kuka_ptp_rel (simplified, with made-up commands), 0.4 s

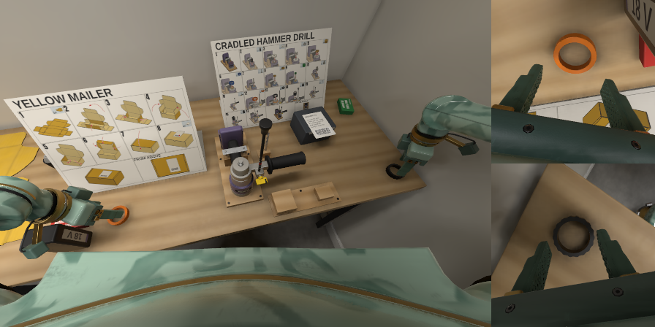R joints 75 71 -94 87 103 -93 -10, 404 -521 48, -13 -20 -97, -84 54 0, 55. L joints 6 104 -49 137 60 -42 52, 264 385 61, 23 -9 -97, 34 94 -1, 70. Torso joints 390. Base. Camera 116 -1 551, 51 -1 -86, -1 -100 0

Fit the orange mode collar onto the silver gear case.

R: PTP_REL {A1 -0.13, A2 -0.02, A3 -0.01, A4 -0.20, A5 -0.10, A6 0.23, A7 -0.23}
L: PTP_REL {A1 -0.13, A2 -1.32, A3 -1.59, A4 -1.17, A5 -2.75, A6 0.04, A7 2.98}
